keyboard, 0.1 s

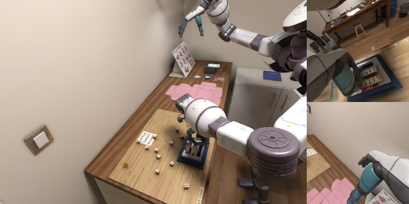R 240 268 1203, 0 100 0, -98 0 18, 119, tips 21 -14 152, 30 130 154, 6 130 155. L 183 731 640, -18 98 -3, -93 -16 33, 3, tips 24 -40 134, 27 -73 136, 9 -56 78. Base. Camera 1644, -5 56 83, 100 8 0

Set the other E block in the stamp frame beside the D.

L> f1 k1 l1 x3
